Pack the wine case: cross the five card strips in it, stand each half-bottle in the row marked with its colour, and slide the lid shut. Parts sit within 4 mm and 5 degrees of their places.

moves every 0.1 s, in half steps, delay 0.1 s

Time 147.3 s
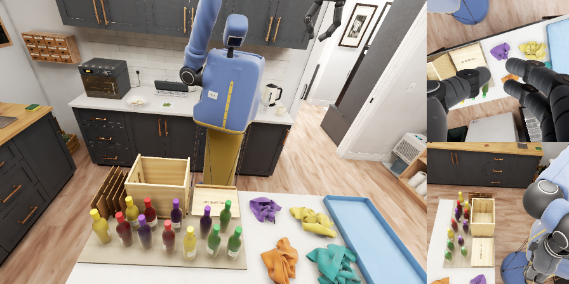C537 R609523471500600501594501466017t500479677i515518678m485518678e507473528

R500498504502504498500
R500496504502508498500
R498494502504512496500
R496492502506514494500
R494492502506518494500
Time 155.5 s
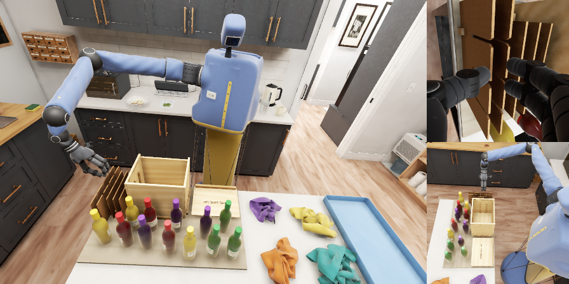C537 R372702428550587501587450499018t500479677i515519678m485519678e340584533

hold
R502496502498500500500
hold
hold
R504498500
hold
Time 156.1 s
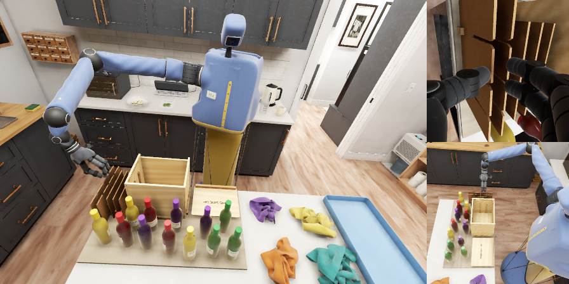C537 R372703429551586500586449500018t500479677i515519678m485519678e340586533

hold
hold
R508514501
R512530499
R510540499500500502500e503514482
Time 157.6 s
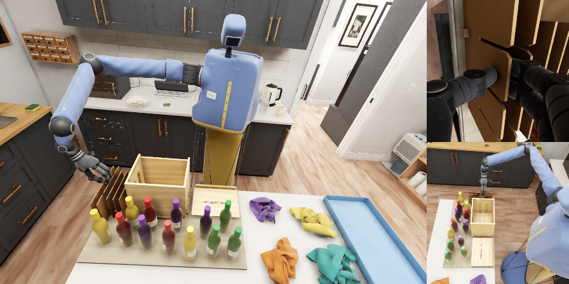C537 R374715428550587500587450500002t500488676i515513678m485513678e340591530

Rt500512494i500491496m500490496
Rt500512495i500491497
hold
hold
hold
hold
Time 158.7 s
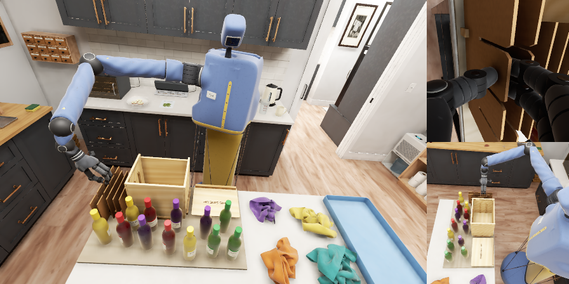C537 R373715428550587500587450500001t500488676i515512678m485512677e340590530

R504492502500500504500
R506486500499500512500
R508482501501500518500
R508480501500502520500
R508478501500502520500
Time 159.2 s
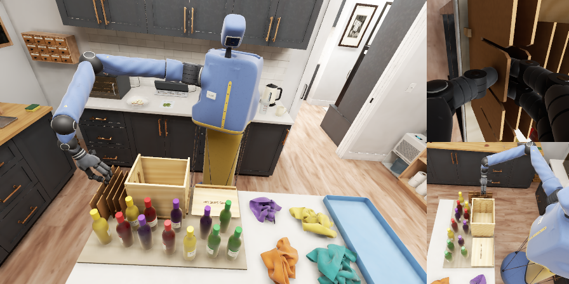C537 R374713428543590500590457500001t500488676i515512677m485512677e340588531

R506478502500500522500
R506478500500500522500
R506478502500500522500e503496492
R506472500500500520500e503502490
R506464502501500518500
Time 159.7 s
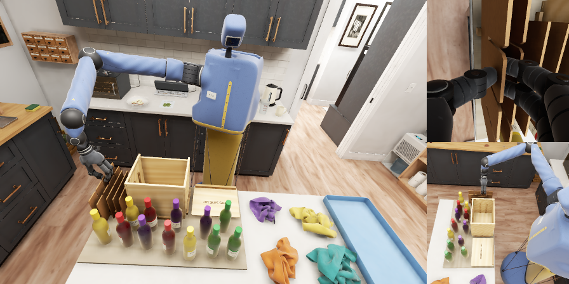C537 R374708428524597500597476499000t500488676i515511677m485511677e341584531

R506452500501500514500m500493498
R506438500499500510500e506468498
R506422500500498506500e508454503
R504404502e510448505
R504396502502500502500
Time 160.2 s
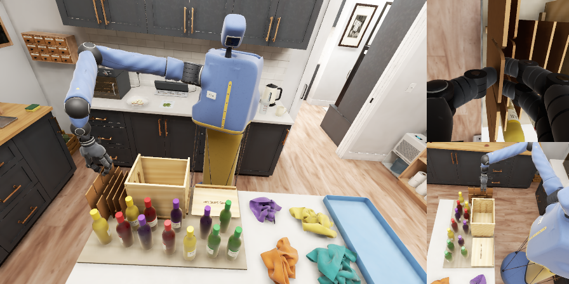C537 R374695428513599499599487499000t500488676i515510677m485510677e342576531

R504394502
R502392500
R502390500e512454505
R504392502e514452503
R504392502e516452501
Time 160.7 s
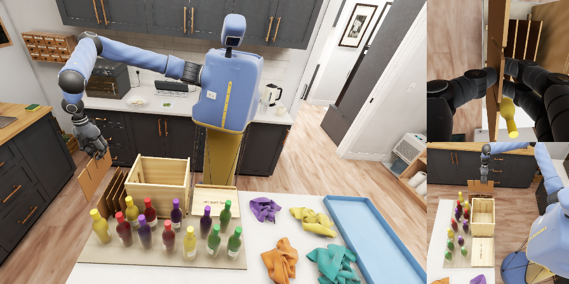C537 R374667428512599499599488499000t500488676i515510677m485510677e344563535

R510400501502496502500e520446500
R522418504502490502500e528430496
R540442507502482500500e533424494
R555466510500474500500e531436494
R567484511500468500500e525458490
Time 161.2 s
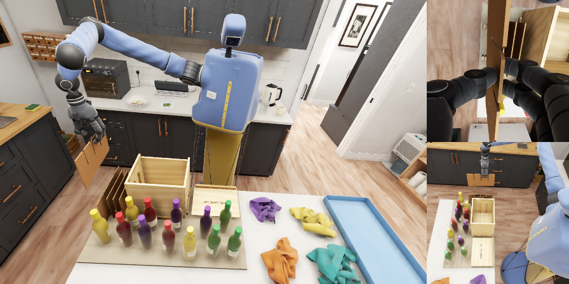C537 R378644429511599501599489506000t500488676i515510677m485510677e351546536

R571494513500464500500
R573498514500464500500
R575498514500462500500
R577500516500462500500e514486479
R579498516500462500500e516484479
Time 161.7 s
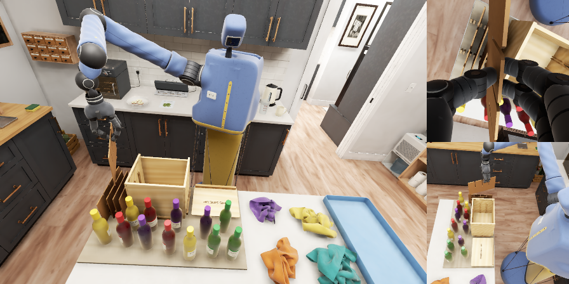C537 R396643432510599504592489538000t500488676i515510677m485510677e356538532

R577498514500464498500e516486477
R575498514500464498500
R573498514500464498500
R575500516500462500500
R577500514500462500500
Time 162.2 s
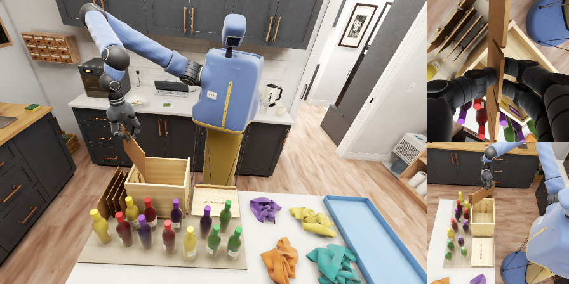C537 R416643435508599507573489567000t500488676i515510677m485510677e361533526

R577498514500464498500e524484470
R575498514500464498500
R571498515500466500500
R559498513500470500500
R545498509500478498500
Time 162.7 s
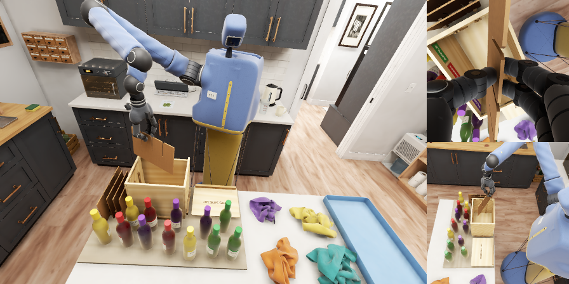C537 R436643439505599509546490588000t500488676i515510677m485510677e369528517

R528498506500488498500
hold
hold
hold
hold
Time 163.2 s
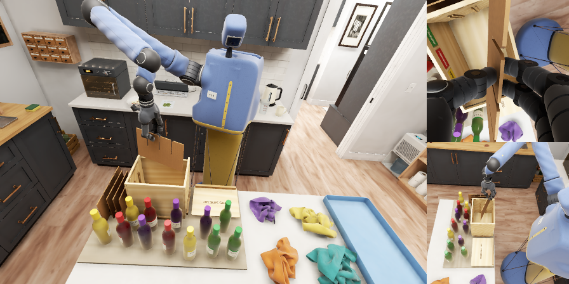C537 R441644440504599510536489593000t500488676i515510677m485510677e371527514

R504518500504498494500e492514493
R502540500507496490500
R500548498504492494500
R500542496502488498500
R504528498500482500500
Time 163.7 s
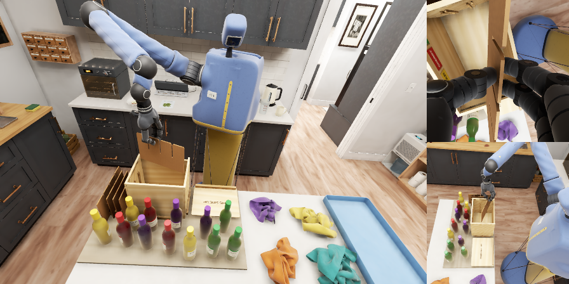C537 R441651440508599514533484593000t500488676i515510677m485510677e369531511

R504514498498480500500
R504508498498480500500
R502506496500480500500
R502506494500480502500e513496485
R502508494498480502500
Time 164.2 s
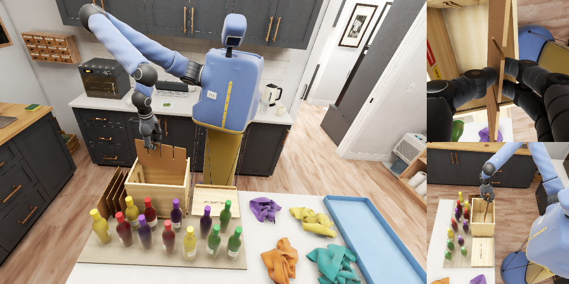C537 R441656439506599515516484597000t500488676i515510677m485510677e371533507

R504508496498482500500
R502510498500484500500i500494498
R502516500500490500500
R504520500
R504514500
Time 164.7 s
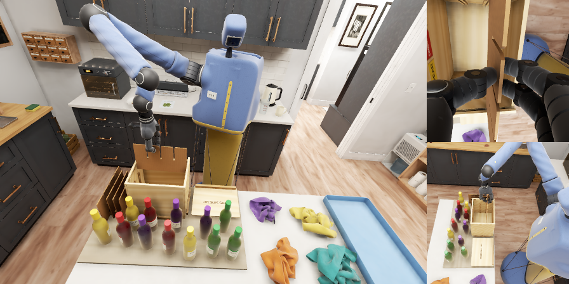C537 R441660437504599516501484599000t500488676i515510677m485510677e373533503

hold
hold
hold
R502498504500498500500
hold
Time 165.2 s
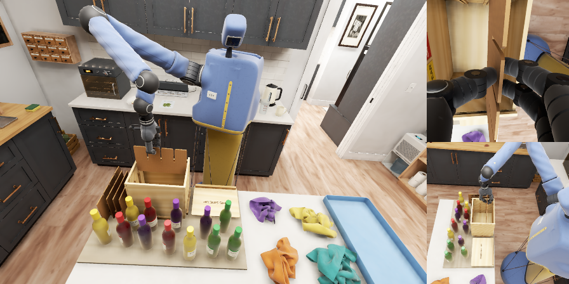C537 R441662437504599515501485599000t500489676i515510677m485510677e373534503

R502502504500498500500
R504506502
R504508502e502504494
R504508502
R504508500
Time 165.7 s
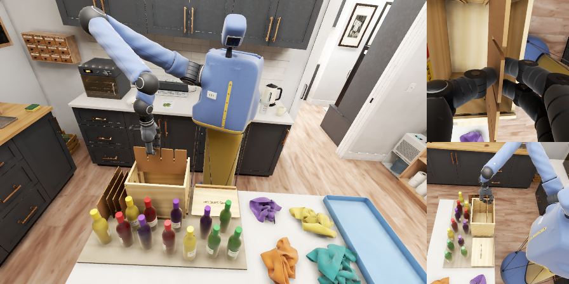C537 R441664438504599516499484599000t500489676i515510677m485510677e373534502

R504508502
R504508502
R504506500
R502502500
hold
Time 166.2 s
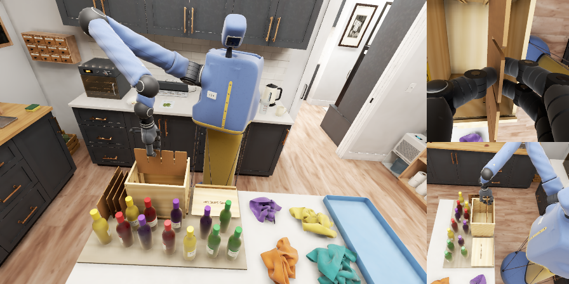C537 R441667438504599516499485599000t500489676i515510677m485510677e372536501

R504498502
hold
hold
R504520502
R502544502
R502566500
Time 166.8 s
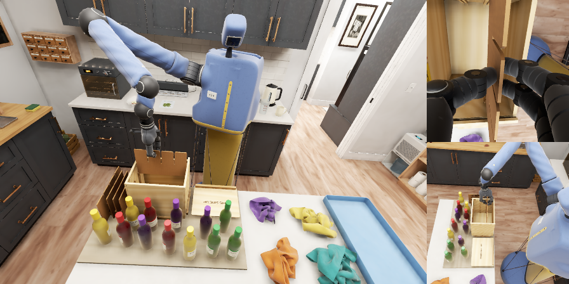C537 R441668438504599515499485599000t500489676i515510677m485510677e372537500

R502574498e486562469
R502578500e478580470
R502578502
R502576502
R504574502
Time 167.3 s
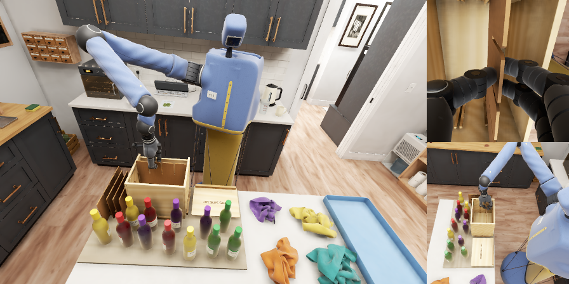C537 R441689437504599516499484599000t500489676i515510677m485510677e369553492

R504570502500502502500
R504566502e491560481
R502552500498500500500e483568493
R500540502e482558499
R502530502e492538495
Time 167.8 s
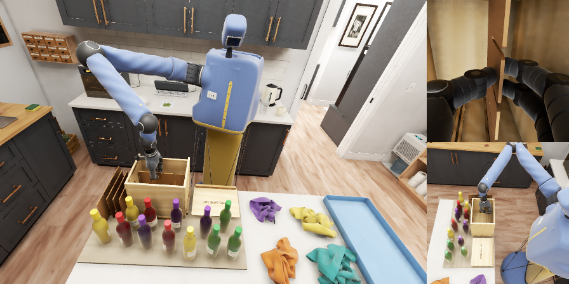C537 R441708437504599516500484599000t500489676i515511677m485511677e367568487

R504526502e498522494
R504514502e500514496
hold
hold
hold
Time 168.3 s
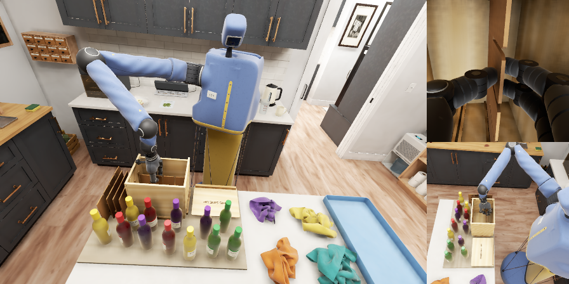C537 R441713438504599516500484599000t500489676i515511677m485511677e366573485

R502498502
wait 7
Rt500508496i500495498m500495498
Rt500502499i500499499m500498499
Rt500499500i500501500m500501500
Rt500498500i500502500m500502500
Rt500497500i500503500m500503500
Rt500497500i500503500m500503500
Ri500502500
Rt500497500i500502500m500502500
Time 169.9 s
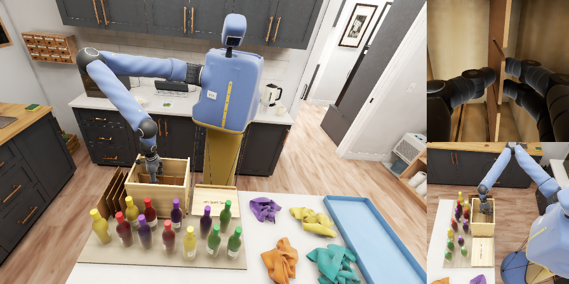C537 R441713438504599516500484599006t500486676i515514677m485514678e366573486

R504490500
R504468500
R504442502t500499501i500501501
R504416502
R502400502t500497500i500503500m500503500e500442528
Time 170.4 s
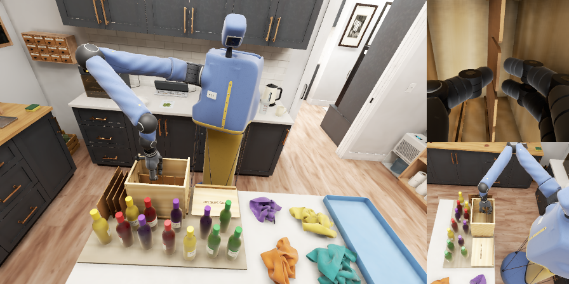C537 R441705438504599515500485599011t500482677i515517678m485516678e366569488

R504392502494500502500t500497500e497436538
R504398502488500503500i500502500e490442547
R496412502486506505500
R486432501488512503500
R472456498496520500500
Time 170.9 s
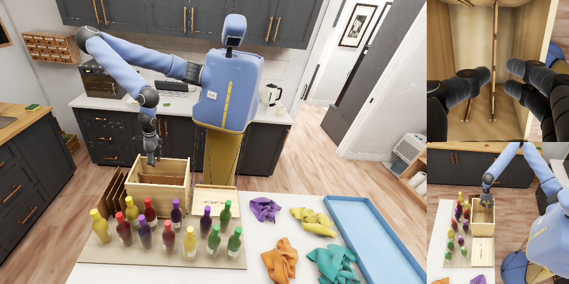C537 R440679438502600506503494600017t500480677i515519678m485519678e364554499

R460478495504528498500
R455494491508534497500
R455500491512536497500e483514517
R452502492512536497500e485514515
R452500492510536497500e483518519
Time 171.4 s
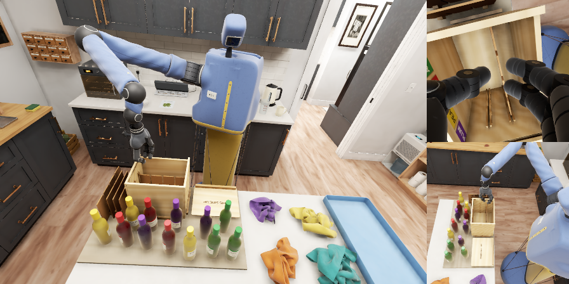C537 R428676435506599510531489595017t500479677i515519678m485519678e359554507

R452500494510536495500e483522519
R452500494510534495500
R450502492510534495500
R450502492510536495500
R452500492508536495500
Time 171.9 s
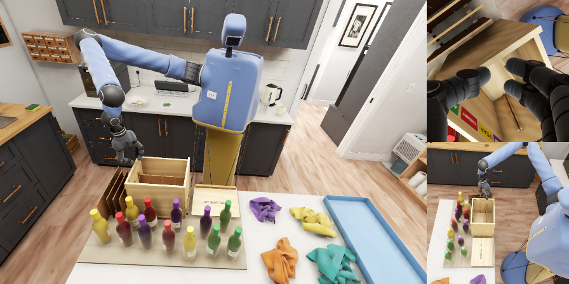C537 R414677433516597516559477578017t500479677i515519678m485519678e354559513

R452500494509534493500
R450500494507534492500
R450500494507536492500e482522527
R450502494507536490500e482522529
R450502494507534490500
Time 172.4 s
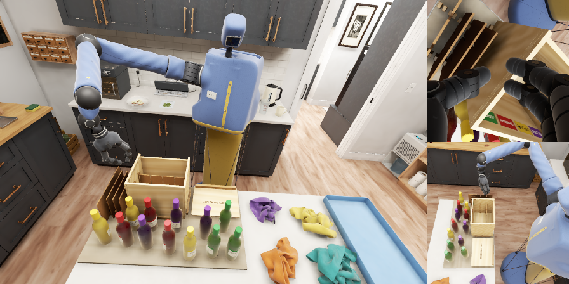C537 R400677431529594516579467552017t500479677i515519678m485519678e349565520

R450500494505536490500
R452500494505536490500
R452502496505534488500
R452504496503534488500
R454510497503534490500
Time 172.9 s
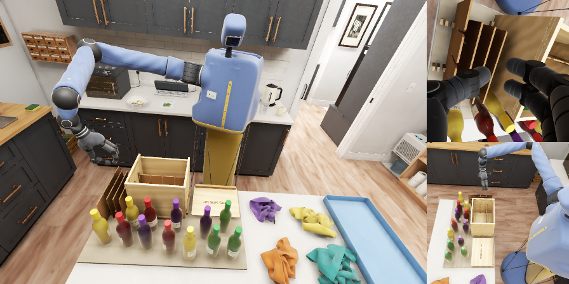C537 R386679429543590510587456522017t500479677i515519678m485519678e344572529

R458520497503532490500
R470538498503526492500e489534517
R484554499502518496500e494532504
R500572500e497538492
R510580501e497544488
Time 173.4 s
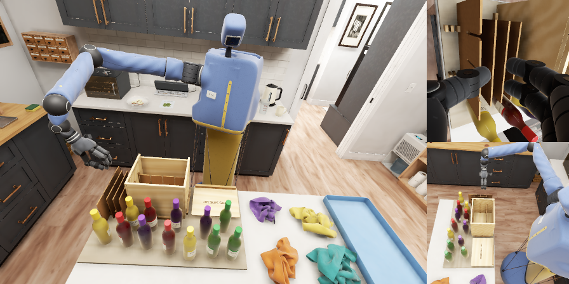C537 R378689428550586502586450500017t500479677i515519678m485519678e340581535

R510566501498502500500e499534490
R508544503
R506520504
hold
hold
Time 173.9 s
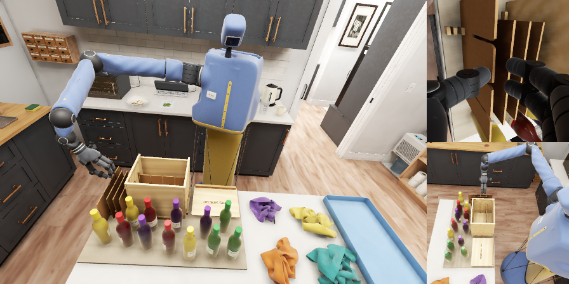C537 R379703428550586501586450499017t500479677i515519678m485519678e340588534

R510512501
R514530499
R512538501
R506538500t500504500i500496500m500497500
R504532502t500505500i500495500m500496500
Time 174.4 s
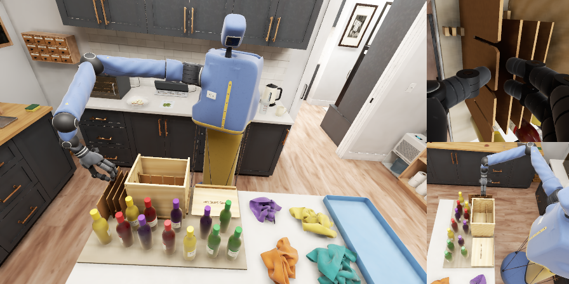C537 R381709428550586501586450500017t500480677i515519678m485519678e340591532

R504524502498500502500t500505500i500495500
R504514502t500505500i500495500m500496500
Rt500505500i500495500m500496500
Rt500505500i500495500m500496500
Rt500501499i500499499m500501500
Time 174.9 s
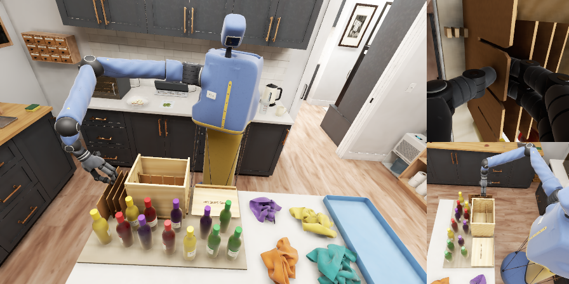C537 R381714428550587500587450500004t500487677i515513679m485514678e340594532

Rt500505497i500495497m500497498
Rt500510495i500492496m500493497
Rt500513494i500490496m500491496
Rm500492497
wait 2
R504490500501500508500
R506484500501500516500t500511495
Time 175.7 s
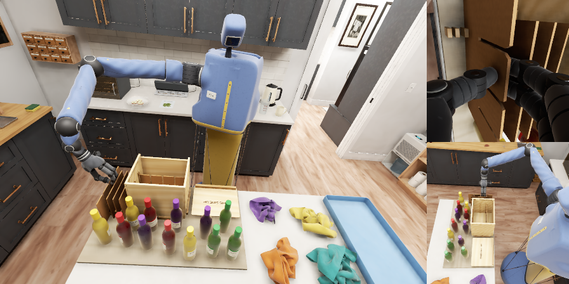C537 R381714428550587500587450500002t500488676i515512678m485512677e340594532

R508480501500500520500
R506480502500500520500e507474486
R506478502500498522500
R506478500500498522500
R506478500500500522500
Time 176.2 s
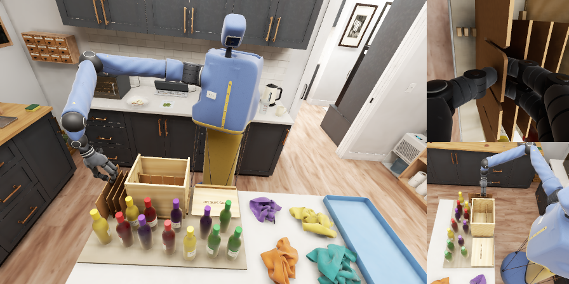C537 R381711428534594501594466500000t500488676i515511677m485511677e341587530

R508476503500500522500
R508468501500500520500
R506458500501500518500
R506444500501500512500
R504430502500500506500e506466502
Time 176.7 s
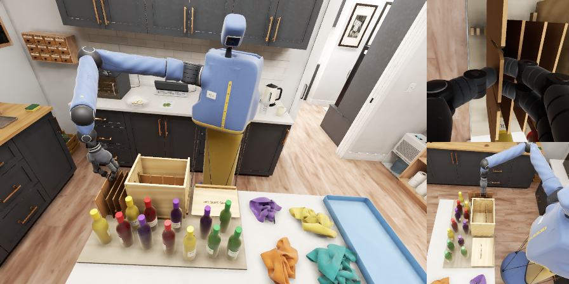C537 R382704428516599501599484500000t500488676i515510677m485511676e343581528

R504414502500500504500
R504400502
R504394502
R504390500e510454507
R504390500e514450501
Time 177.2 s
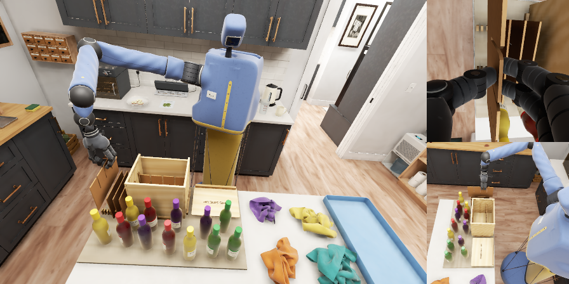C537 R382681428512599500599488500000t500488676i515510677m485511676e344571531

R504392500502500502500e514454501
R504392500e514456501
R506394498502498500500e516452499
R516410499502492500500e525438494
R528430498502486502500e533424490
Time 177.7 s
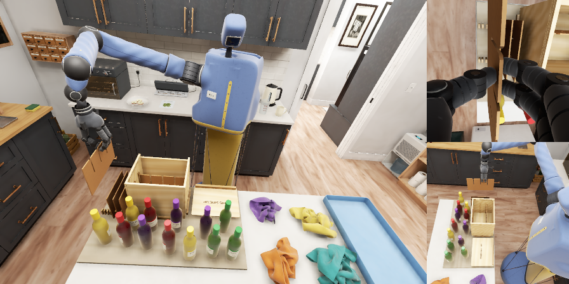C537 R382652428511599500599489500000t500488676i515510677m485511676e347557534

R544456497500478502500e539422485
R556476496500470500500e542430481
R562490497502464500500e534452474
R564496497500462500500e525476468
R564500497500464500500e518488469
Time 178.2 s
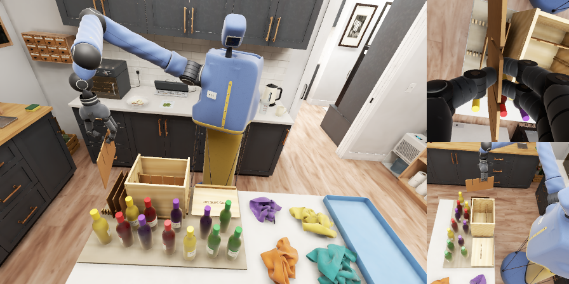C537 R393642427510599503597489523000t500488676i515510677m485511676e357538529

R566500497500464498500e519490467
R568498497500462498500e521488465
R568498497500464500500t500512494i500494498e523488466
R568498497500464500500e523488466
R569498495500464498500e523488466
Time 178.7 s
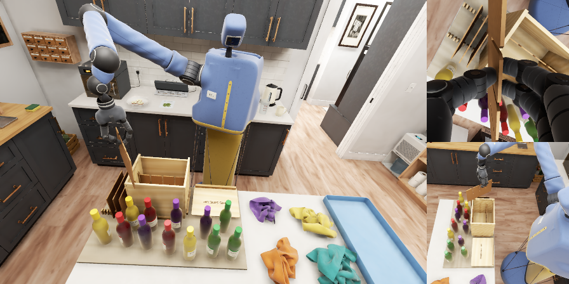C537 R410643426508599507583489555000t500488676i515510677m485511676e364533520

R567498495500462498500e525488466
R566500497500464500500e527490466
R566500497500464500500e527490466
R568498497500462500500e529488464
R564498497500466498500e528488468
